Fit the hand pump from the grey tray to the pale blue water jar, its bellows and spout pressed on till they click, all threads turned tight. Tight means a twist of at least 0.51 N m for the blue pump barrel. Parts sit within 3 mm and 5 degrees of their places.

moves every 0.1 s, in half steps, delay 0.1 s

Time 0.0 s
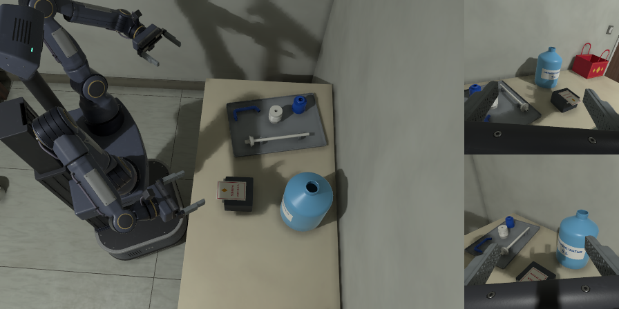C564 R464793366582525551555488417110e376738389 L438797498578510438438493422110e341741505

hold
R500494500 L500494500
R500482500e500482500 L500482500e500482500
R497466499e502464499 L499466498e500464500
R497454499e498456501 L497452499e499456498
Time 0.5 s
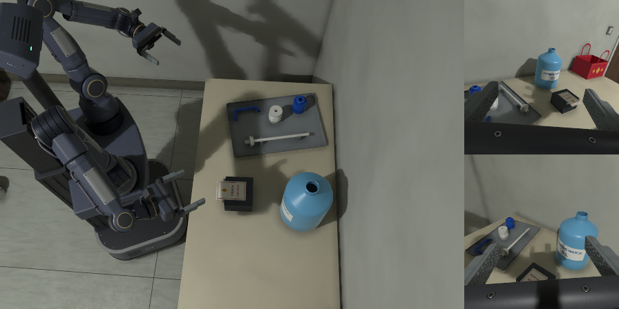C564 R464787365582525551555488417110e376734390 L439792498578510438438493422110e341737504

R500448500e496460505 L498448501e494458494
R500450500e498460504 L500450500e495460496
R499460498e500462500 L499460498e500462500
R499462498e501460497 L500462500e501460502
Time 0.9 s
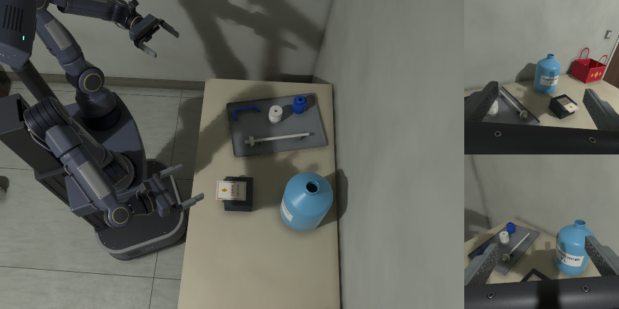C564 R464778366582525551555488417110e375725390 L438783498578510438438493422110e340728504

R500466500e501460497 L500466500e505460504
R498474501e506460494 L499474498e510460508
R498488501
L498498501
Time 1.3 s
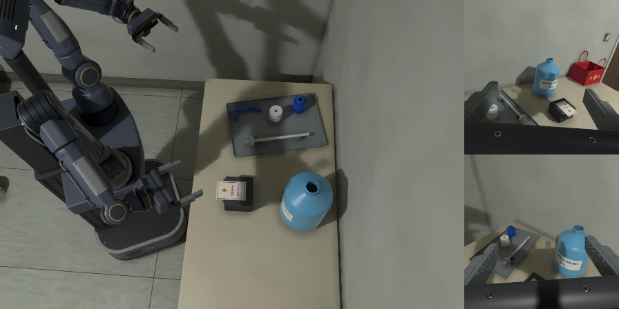C564 R464773366582525551555488417110e376717389 L439778498578510438438492422110e341720505

hold
R499498498
hold
B500500499
B501497494
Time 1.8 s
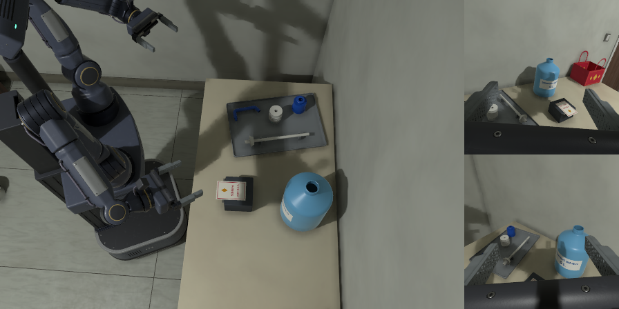C564 R464773365582525551555488417110e376718389 L438777498578510438438493422110e341721505

B503492484
L502498496 B505488474
B506483464
B507478454
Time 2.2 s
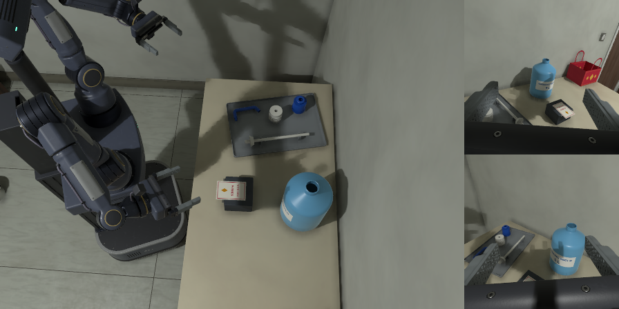C564 R462773354586525544548488413110e376718384 L447777487573510432433492427110e350721501

B509474446
B510471438
B510468432
B511465427
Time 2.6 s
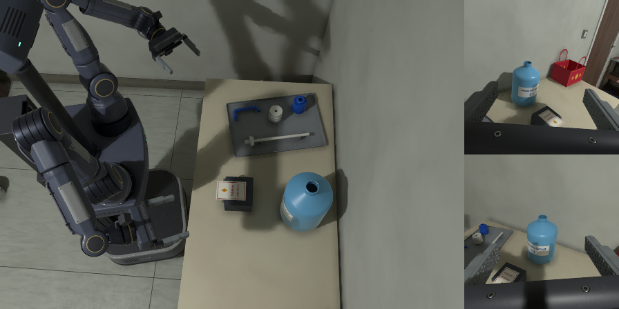C564 R454773325593525528532488406110e374718371 L463777460559510420420492440110e370721491

B512464424
B511464423
B511463423
B512463423
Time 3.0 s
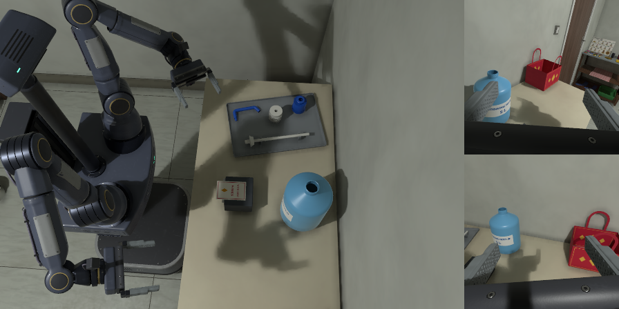C564 R438773295596525508511488401110e369718355 L475777425541510409409492458110e393721472

B511465426
B510467431
B510470436
B510472441
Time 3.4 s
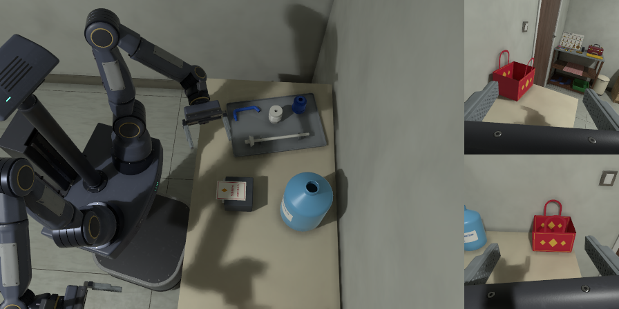C564 R414773268596525487489488401110e360718341 L479777386520510403402493479110e410721451

B508476450
B507481459
B505486468
B503490479
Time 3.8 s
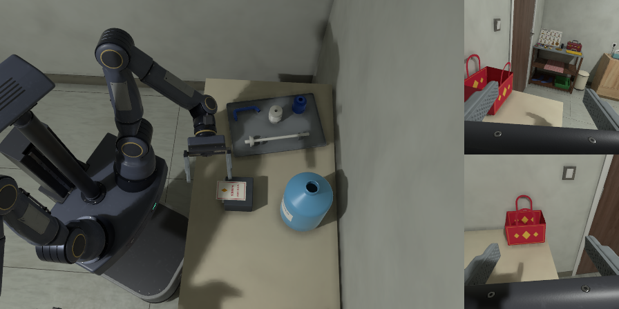C564 R394773252593525472474488404110e354718335 L476777359505510401400493495110e417721437

B502495490
hold
hold
hold
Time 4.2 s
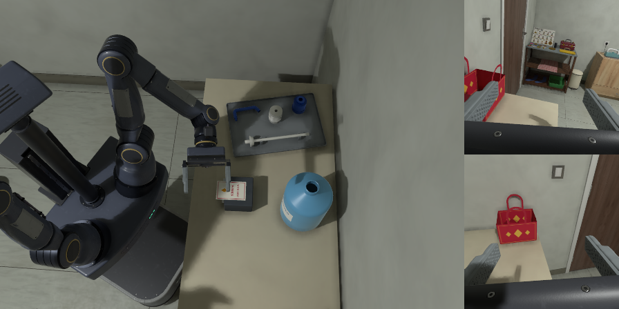C564 R392773251592525470472488405110e353718334 L476777356503510401400493496110e418721435

hold
R504502502 L499502503502500499460
R530508521502494499500 L504522521510506489460
R559516541502488499500 L507542541518510479460
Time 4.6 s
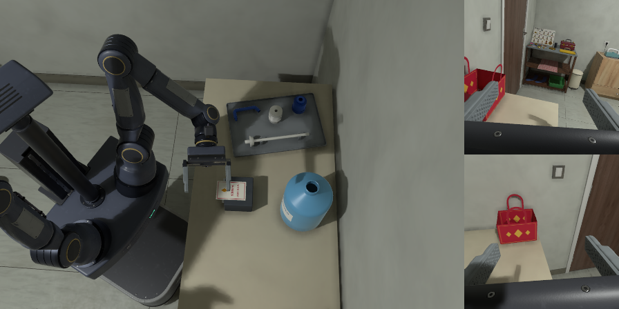C564 R393773252592525471473489404110e353718335 L476778357502512401400494497110e419721435

R578522555502484496500 L511554550521512477500
R586526561502482496500 L511556555523512476500
R588528560502482496500e485502498 L510556553524512475460
R589528562502482496500e484500486 L510556553524512475460
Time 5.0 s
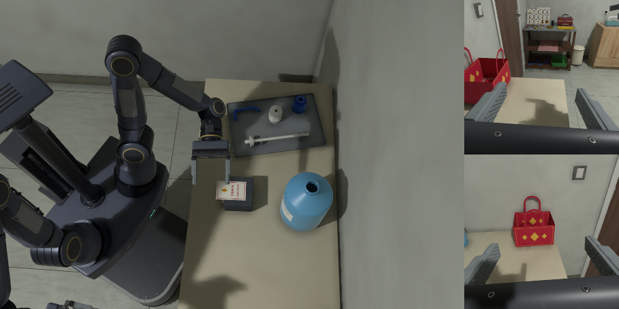C564 R413779265596523485486491401110e349719336 L479791370497530405401514507067e424721434

R590528563503482498500e479498471 L511556555524514475469
R590526563503482498500e477498453 L511556555526514474500
R586526561504482495500e481500434 L512556552524512475500
R585526559504482495500 L513556554524512475500
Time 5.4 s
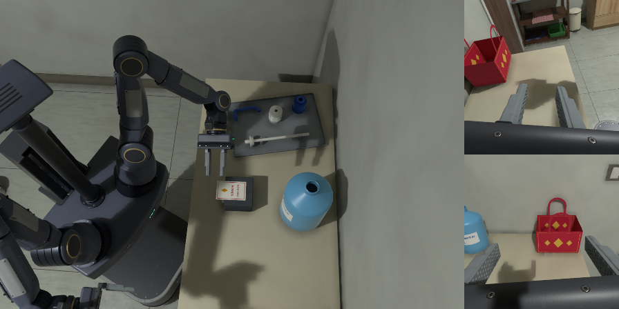C564 R434786279598521499500494400110e345718326 L481804382496548412407530521036e428722434

R588526560502482496500 L511556555524512475500
R589526562502480496500 L514554555524512475500
R588526560502482496500 L513554554524512475500
R590526559502482496500 L514556555524512475500
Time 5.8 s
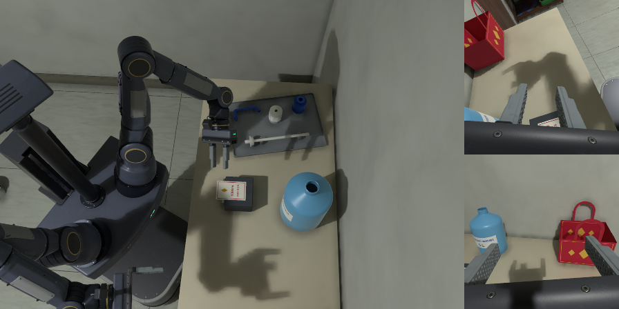C564 R451791291598519511513495401110e346722298 L484815392498562421416541535036e432723434

R585526559505482497500 L513552554524512475500
R589526562505482497500 L512554556524514475500
R586526561502482496500 L512554556524514475500
R587528563502482496500 L515552557524512475500
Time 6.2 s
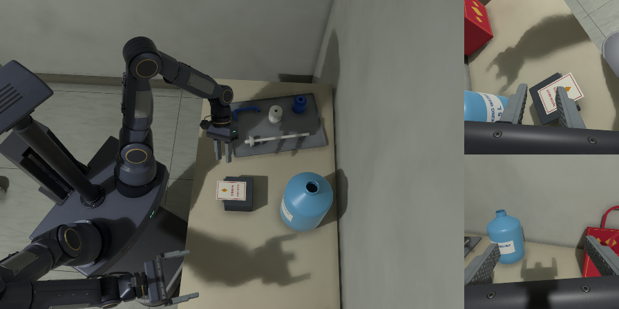C564 R470797305595516525526498403110e364734272 L487827404504575434428548550036e436724435

R589528562502482496500 L513552558524512475500
R589528562502482496500e611568458 L514552560524512475500
R588528560502482496500 L513552558524512475500
R587526558502482496500 L514552555523512473500
